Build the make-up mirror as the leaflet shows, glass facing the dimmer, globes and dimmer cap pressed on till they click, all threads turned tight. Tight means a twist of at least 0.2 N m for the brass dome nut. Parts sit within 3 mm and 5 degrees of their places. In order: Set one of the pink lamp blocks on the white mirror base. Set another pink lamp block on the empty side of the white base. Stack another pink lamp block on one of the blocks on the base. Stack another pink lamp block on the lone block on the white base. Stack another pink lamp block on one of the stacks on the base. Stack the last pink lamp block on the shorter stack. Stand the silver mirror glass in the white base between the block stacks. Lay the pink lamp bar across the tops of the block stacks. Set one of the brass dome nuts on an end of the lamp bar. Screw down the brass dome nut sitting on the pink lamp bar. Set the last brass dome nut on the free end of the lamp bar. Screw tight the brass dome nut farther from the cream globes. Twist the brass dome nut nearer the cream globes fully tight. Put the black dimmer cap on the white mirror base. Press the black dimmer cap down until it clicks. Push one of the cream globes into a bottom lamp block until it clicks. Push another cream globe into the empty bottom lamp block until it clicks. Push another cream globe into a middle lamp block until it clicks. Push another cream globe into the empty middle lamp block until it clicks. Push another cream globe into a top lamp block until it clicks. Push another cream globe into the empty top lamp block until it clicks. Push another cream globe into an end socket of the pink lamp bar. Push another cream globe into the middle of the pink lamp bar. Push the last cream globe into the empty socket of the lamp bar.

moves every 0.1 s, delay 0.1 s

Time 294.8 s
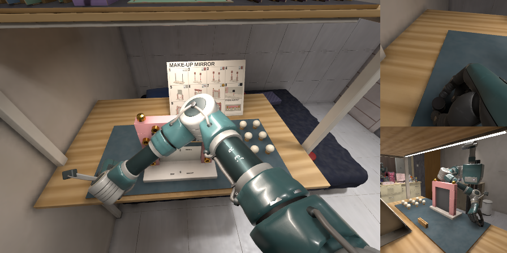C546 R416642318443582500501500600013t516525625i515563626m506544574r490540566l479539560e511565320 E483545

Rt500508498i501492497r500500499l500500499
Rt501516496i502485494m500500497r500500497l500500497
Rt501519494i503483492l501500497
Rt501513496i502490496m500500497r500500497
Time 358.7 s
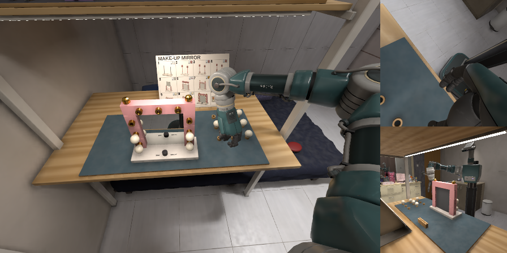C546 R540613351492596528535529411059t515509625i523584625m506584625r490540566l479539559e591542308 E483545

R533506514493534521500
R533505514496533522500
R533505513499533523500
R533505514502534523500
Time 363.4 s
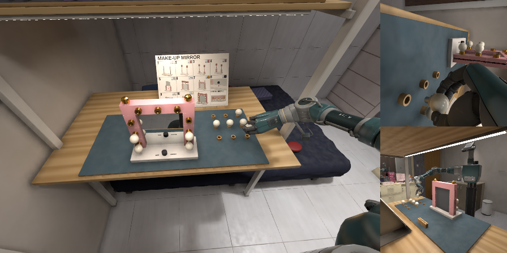C546 R568623371465569563416507446027t515524624i523567625m506566625r490540558l479540553e616557281 E483545

R480491490506494494500t501513497m500494498r499501499l500501499
R492496496t501514497r499502499
hold
hold
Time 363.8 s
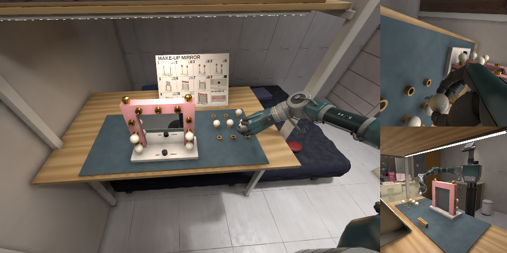C546 R560619368465566566422519440026t515524624i523566625m506565625r490542556l478542551e617556278 E483545

R485495492504495496500
R471491485508490491500
R462487480511488489500
R461486479512487488500
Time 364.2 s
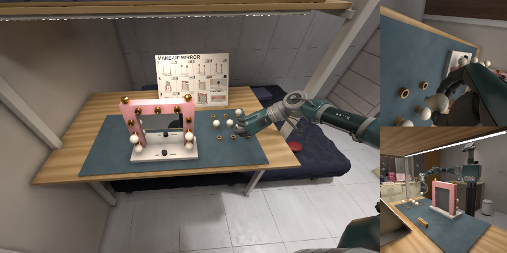C546 R554617365464565567428527436026t515525624i523566625m506565625r490542556l478542551e617556278 E483545

R458485477513486487500
R455483476514485486500
R454483475515485486500e494493511
R454483476515484485500e491489516
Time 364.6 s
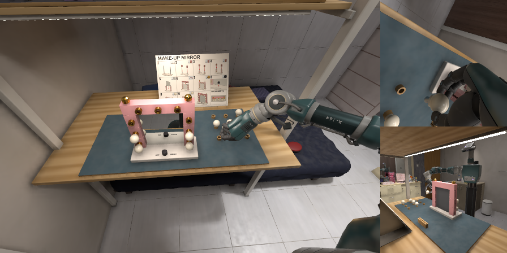C546 R535610355461558572452554431026t515525624i523566625m506565625r490542556l478542551e616554280 E483545

R453484477515484485500
R453485478515485486500
R452486480515485487500
R450488482516484486500
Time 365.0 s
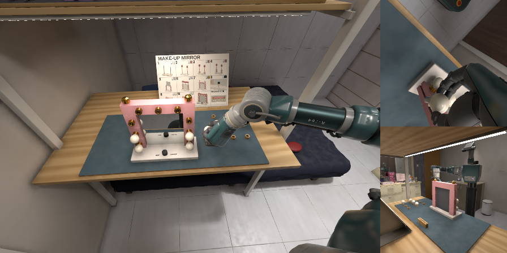C546 R518604346457551575477574437026t515525624i523566625m506565625r490542556l478542551e611551289 E483545

R449491484516484486500e459480542
R448493485515484487500e453478541
R448494487515484487500e447480539
R448496488515484487500e442483535
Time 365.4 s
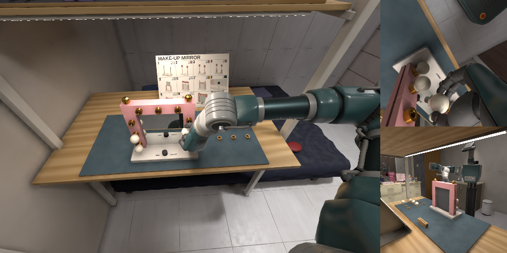C546 R496600340449543574506588454026t515525624i523566625m506565625r490542556l478542551e595543306 E483545

R448498490515484487500e438483530
R448499491514485488500
R447499493514485488500
R447500495513485488500
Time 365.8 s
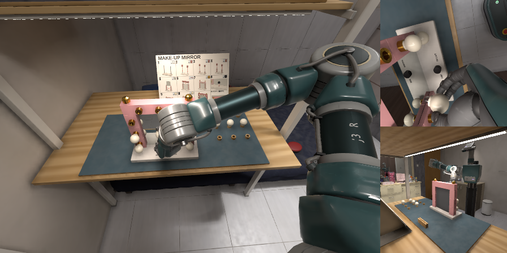C546 R475599335439538570531592478026t515525624i523566625m506565625r490542556l478542551e568535319 E483545

R452500500512487489500e443490507
R460500504510489491500
R473500508507492494500
R486500510503496497500
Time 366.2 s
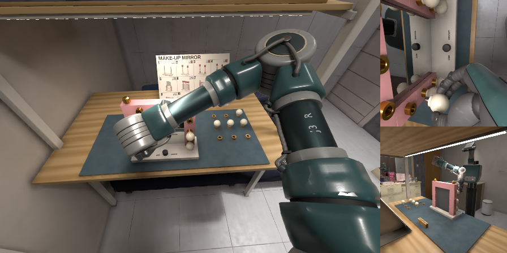C546 R455599335432536564548588501026t515525624i523566625m506565625r490542556l478542551e545531322 E483545

R495500507501499499500
R498500502
hold
hold
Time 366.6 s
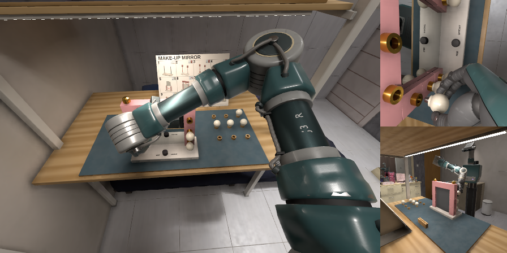C546 R451599338431536563550586506026t515525624i523566625m506566625r490542556l478542551e541532322 E483545

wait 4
R500500499
hold
hold
hold
R498500503503498500500
R497500506506497500500
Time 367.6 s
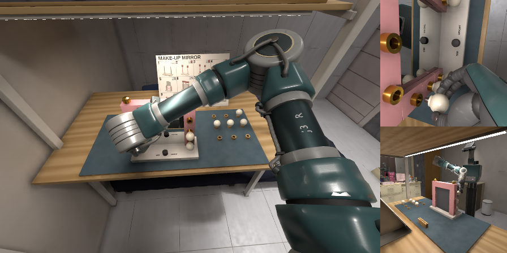C546 R451599339430535563550586507026t515525624i523566625m506565625r490542556l478542551e541532323 E483545

R498500507505497500500
R499500505
R499500504t500513497
R499500503
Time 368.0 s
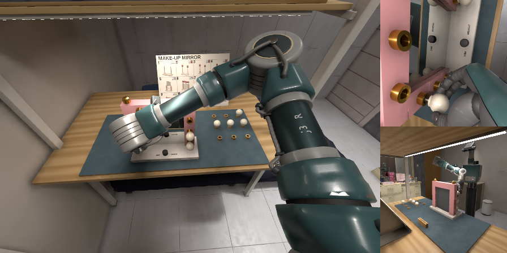C546 R450599342428532562550586512026t515525624i523566625m506566625r490542556l478542551e542533323 E483545

hold
hold
R499500499
hold
hold
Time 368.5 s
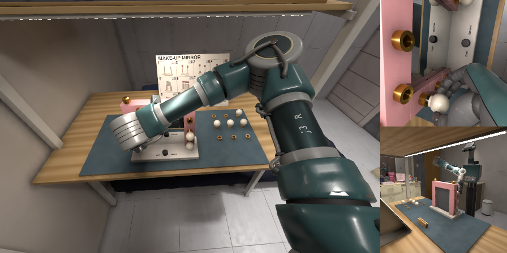C546 R450599343429532562550586512026t514525624i523566625m506566625r490542556l478542551e542533323 E483545

R499500500
R499500502
R499500503
R499500503
R499500502
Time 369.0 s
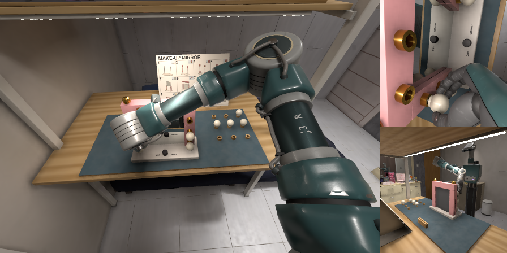C546 R450599344429532562550586512026t514524624i523566625m506566625r490542556l478542551e542533323 E483545

R499500503
R498500503
hold
Rt503514497
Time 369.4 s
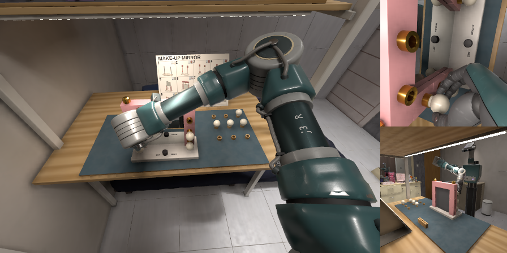C545 R450599345428532562550586512026t514524624i523565625m506565625r490542556l478542551e542533323 E483545

R499501500
R499501498
R500501497
R500501497
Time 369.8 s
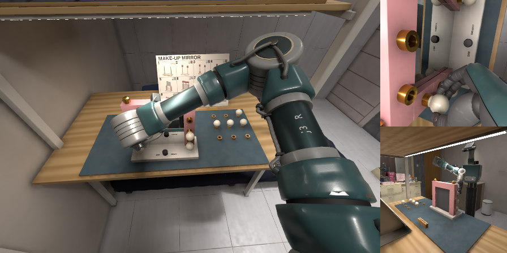C546 R450599344429532562550586512026t515523624i523565625m506564625r490542556l478542551e542533323 E483545

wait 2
Rt500508499i500497500m500498500
R499501499t499500500i500499500m500499500
Rt500499500i500501500m500501500
R499500499t500499500i500502500m500502500
Rt500499500i500503500m500503500
R500499497t500498500i500504500m500504500
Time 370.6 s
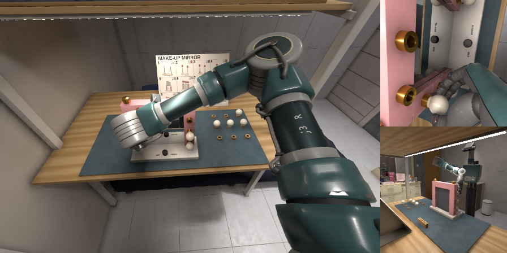C546 R450600344429532562550586512030t515520625i524566625m506565625r490542556l478542551e542533323 E483545

R504498491t500493499i500509500m500511500r500500503l500499501e502496499
R509496485t500488499i500514500m500516500r500499504l501497503e504493498
R520495479500498496500t500491499i500513500m500514500r500498507l501498505
R532495477499495492500t500495500l500499503
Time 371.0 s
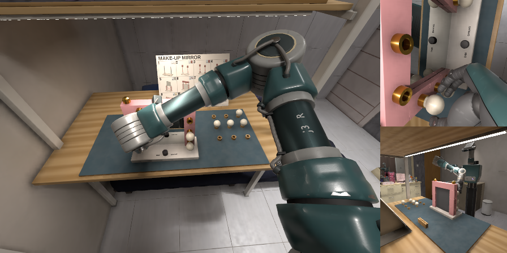C546 R452599341429532562550586512046t515514624i524575625m506575625r490542558l478540552e543532322 E483545

R546495484498490485500r500500504l500500502
R557496494497487479500r500500502l500500502e548480484
R561498503497485476500i500501500r500500502e551481480
R561500508497483475500r500500502e551488479
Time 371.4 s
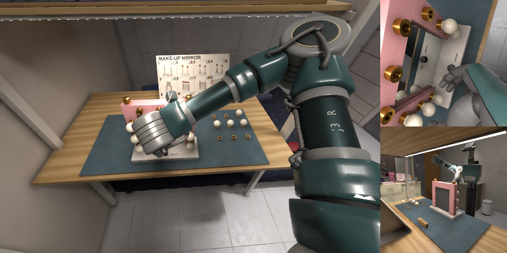C546 R470598335429548552564575518059t515509624i524583625m506583625r490541564l478539556e558525319 E483545

R559502514497482475500r500500502l501500502e548494479
R558503519498482475500e546504480
R555505525498482476500e543519484
R553507529497482476500l500500501e536526488
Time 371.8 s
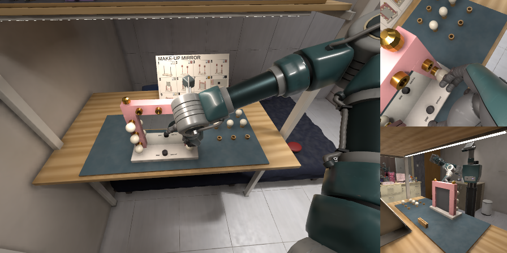C546 R498600341441575531580547537059t515509624i524584625m506583625r490541566l479539559e583525309 E483545

R550509535497481476500e529526491
R546510538497480476500e520522494
R543512541497479476500e513519497
R541512544496478476500e504513501
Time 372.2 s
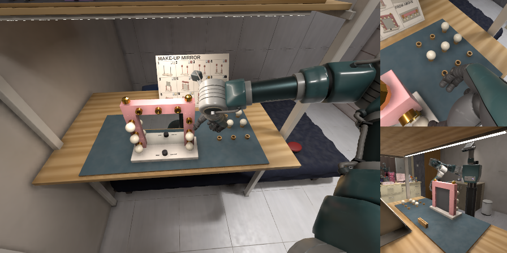C546 R520605356464592513578523558059t515509624i524584625m506583625r490541566l479539559e592534306 E483545

R538511547496477475500e497512506
R535511548495476474500e491510510
R532512549494476473500
R530511550494475472500e479510517
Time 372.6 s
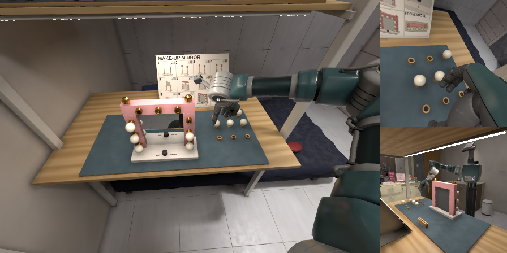C546 R537610375496600498559503581059t515509624i524584625m506583625r490541566l479539560e588538309 E483545

R529510550493475472500e476511518
R530510548493476471500e475515518
R530510548493476471500e474517517
R530512546494476471500
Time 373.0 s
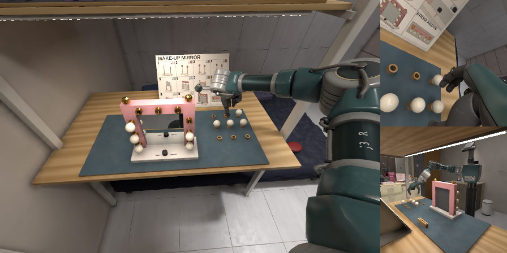C546 R552615396538592493527496596059t515509624i524584625m506583625r490541566l479539560e579543316 E483545

R527515541495479473500e475522514
R522518534496483477500e478527511
R514519522498489485500
R506517511500493493500
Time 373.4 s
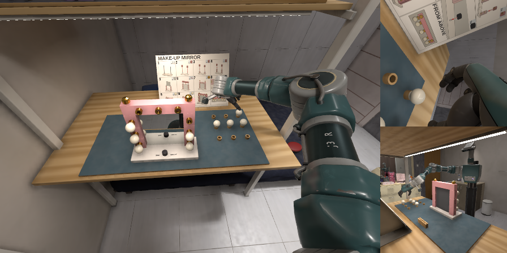C546 R565621412568573500500500600059t515509624i524584625m506583625r490541566l479539560e570552320 E483545

R500510503
R498503500500499499500
R498500499
hold
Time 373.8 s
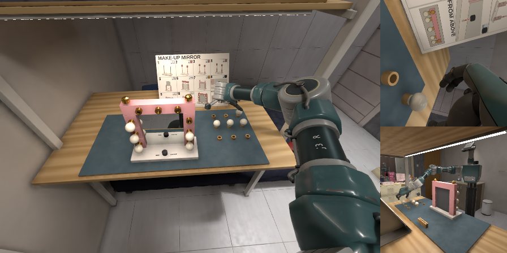C546 R566625414571570503496500600059t515509624i524584625m506583625r490541566l479539560e569554321 E483545

hold
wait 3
R499498498
hold
R499498499
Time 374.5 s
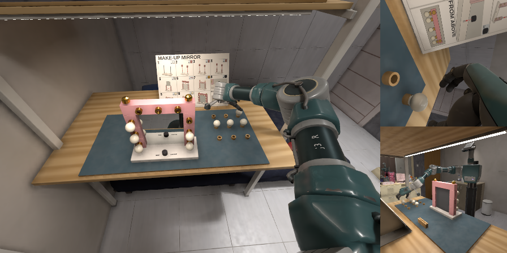C546 R566625414571570503496500600059t515509624i524584625m506583625r490541566l479539560e569554321 E483545

hold
hold
R502510498t500503500i500497500m500498500
R504521497501500501500t500506500i500495500m500495500
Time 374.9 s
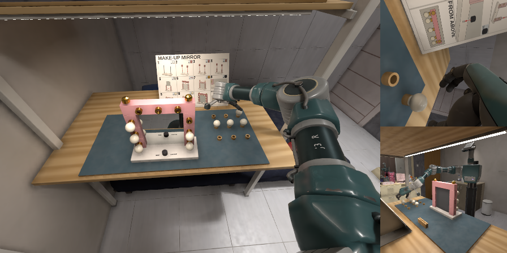C546 R566625414571570503496500600059t515509624i524584625m506583625r490541566l479539560e568554321 E483545

R506525498i500495500
R506520499t500505500i500495500m500495500
R504513499t500504500i500495500m500495500
R501507498t500504500i500495500m500495500
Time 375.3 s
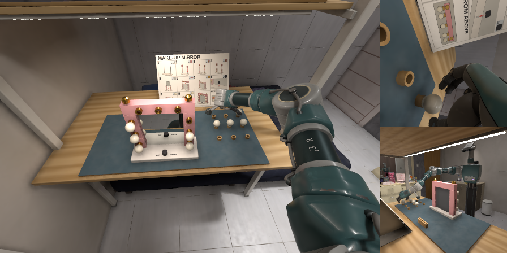C546 R568635414570571503496500600047t515515624i524578625m506578625r490541566l479539560e567560321 E483545

Rt500504500i500496500m500495500
Rt500504500i500496500m500496500
Rt500504500i500496500m500496500
Rt500504500i500496500m500496500
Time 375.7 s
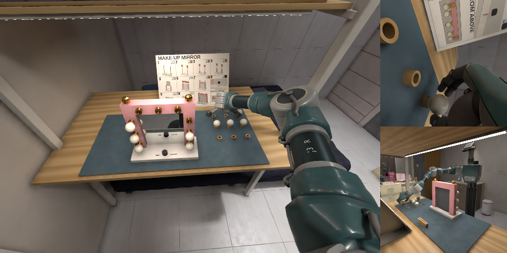C546 R569636414570571503496499600037t515520624i524572625m506572625r490541566l479539560e567560321 E483545

Rt500504500i500496500m500496500
Rt500499500i500496500m500496500
Ri500496500m500496500
Ri500496500m500496500
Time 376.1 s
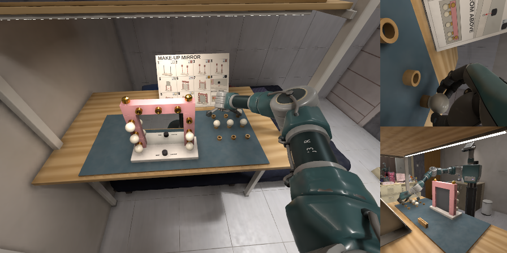C546 R569636414570571503496499600031t515521624i524568625m506567625r490541566l479539560e567560321 E483545

Ri500495500m500496500
R500498498i500501500m500496500
R500494498i500501500m500495500
R500488498m500498500
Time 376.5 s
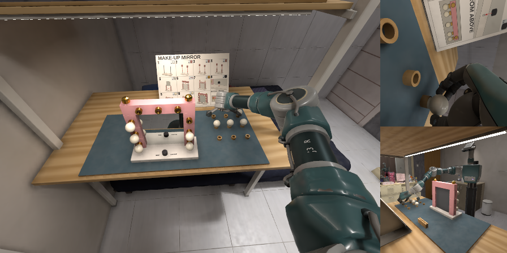C546 R569636414570571503496499600030t515519625i524565625m506563625r490541566l479539560e568560321 E483545

R499479498t500507499i500496499m500499499r500500499
R496473495499502502500t500510498i499495499m500498498r500500497l501500497
R488470484498508508500t500508499m500498499
R480470472496514515500t500508499m500497499r500500497
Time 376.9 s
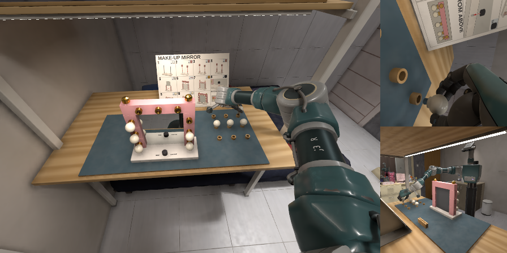C546 R568627413569573501498500600028t515521624i524565625m506563625r490541565l479539558e571553320 E483545

R475475465497519520500t500508499i500495499m500496499r500500497l500500497
R473482462498521522500t500510498
R472487461499522522500t501511498i499494499m500495498r500500497
R475488464500522520500t501512498m500495498r500500497l501501498
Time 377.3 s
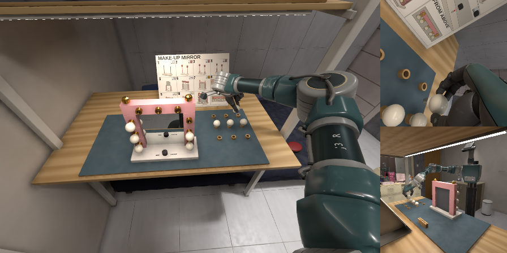C546 R558619400547587485520506598027t515521624i524565625m506563625r490541562l479539555e577548318 E483545

R484492476500514513500t501513497i499493498m500494497l501501498
R493497490500506505500r500501497l501501498
Rl500501498
R499500499m500495498r500501498
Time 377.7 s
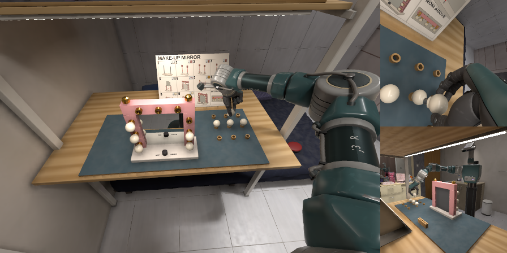C546 R550616390526594478538511592026t515522624i524564625m506562625r490541559l479540553e581547315 E483545

R498498496500501501500
R489493483502509508500
R480489470504517516500r499501499l500501499
R477487463506521519500
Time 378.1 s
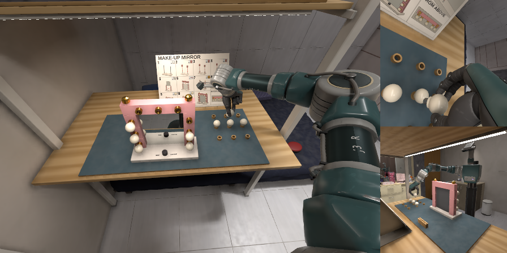C546 R549615387521595477542512590026t515522624i524564625m506562625r490541557l479541551e583546314 E483545

R477488463506521518500
R478489465506520517500
R478490466506520517500e517499487
R479491468506519516500
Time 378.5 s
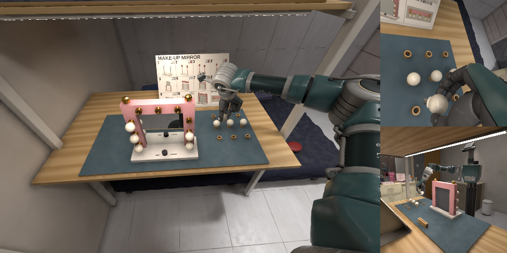C546 R538611373489598485563519576026t515522624i524564625m506562625r490542556l478542551e591547309 E483545

R480491469506518515500
R480492471507518513500
R481493472508517511500
R481494474508516510500
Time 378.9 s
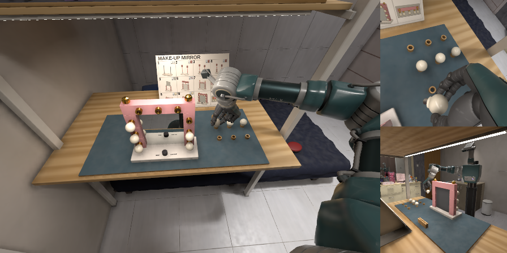C546 R528607360465593503578528557026t515522624i524564625m506562625r490542556l478542551e598547304 E483545

R482494476509516508500
R481494477510516507500
R480493477510515506500
R481494478510515505500
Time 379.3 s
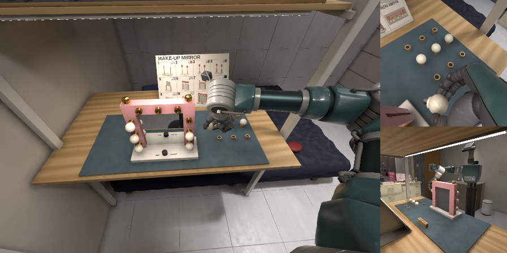C546 R521605352458588522585530544026t515522624i524564625m506562625r490542556l478542551e597548305 E483545

R480494479510515503500e480494516
R480494480511516502500
R479493481512516502500
R478494482512516502500e458490522
